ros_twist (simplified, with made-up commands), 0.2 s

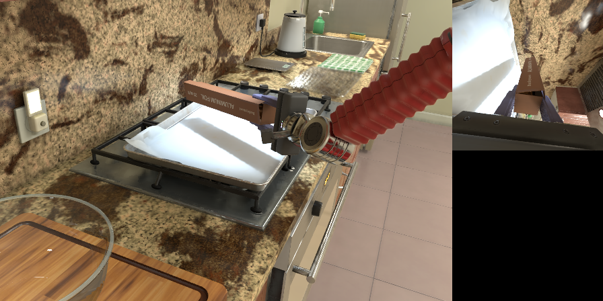R 673 153 177, 99 -9 -13, 12 -13 98, 49. Camera -106 695 530, 77 -46 -44, -49 -87 5

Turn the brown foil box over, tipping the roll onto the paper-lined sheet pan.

twist: {linear: {x: -0.001, y: -0.008, z: 0.004}, angular: {x: -0.99, y: -0.16, z: 0.09}}
gripper: {position: 0.046}
